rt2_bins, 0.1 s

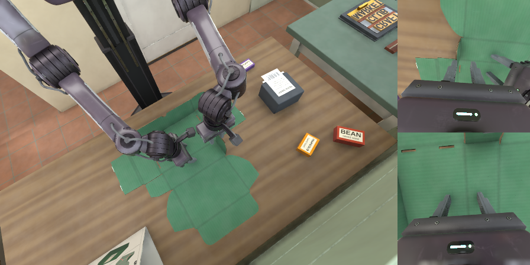R 527 0 17, 0 34 -94, 100 0 0, 60. L 563 103 98, 0 0 -100, -1 -100 0, 30. Base. Camera 786 -39 732, -39 15 -91, 54 84 -9

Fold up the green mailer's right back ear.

0 131 124 136 127 128 123 154 121 127 129 128 126 128 93 128 128 128
